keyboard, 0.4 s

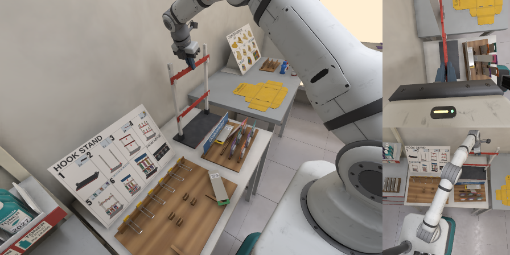R -22 323 824, 21 93 31, 82 0 -57, 5. Base. Camera 1415, -5 64 76, 100 8 0

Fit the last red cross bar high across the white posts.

> f4 x5
